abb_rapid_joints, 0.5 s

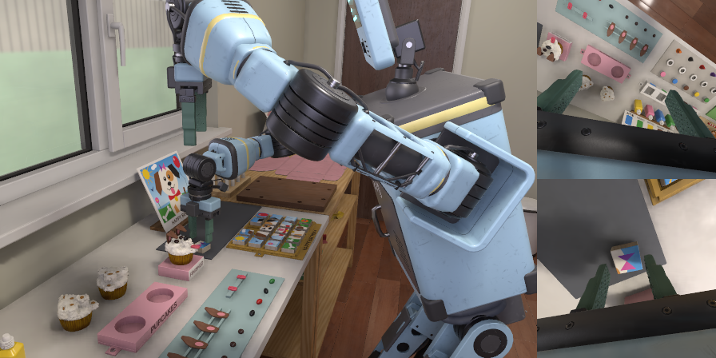R joints 95 32 -84 79 77 -85 -13, 566 -203 44, 0 -1 -100, -87 50 -1, 46. L joints 137 32 -82 78 109 -115 52, 504 203 437, 0 0 -100, 0 100 0, 110. Torso joints 454. Base. Camera 365 1017 605, 1 -95 -30, -100 -1 2
T_ROB_R: MoveAbsJ [94.7,32.2,-83.9,79.1,76.7,-85.1,-13.5], vmax, fine, tool0;
T_ROB_R: g_MoveTo 46.3;
T_ROB_L: MoveAbsJ [137.4,31.5,-81.9,77.6,109.1,-115.4,52.1], vmax, fine, tool0;
T_ROB_L: g_MoveTo 110.0;
Set_torso [453.6];
Set_base [0.0,0.0,0.0];

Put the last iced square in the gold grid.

T_ROB_R: MoveAbsJ [93.4,31.5,-85.8,77.4,76.2,-82.3,-13.9], vmax, fine, tool0;
T_ROB_R: g_MoveTo 38.6;
T_ROB_L: MoveAbsJ [137.3,31.5,-81.9,77.6,109.1,-115.4,52.1], vmax, fine, tool0;
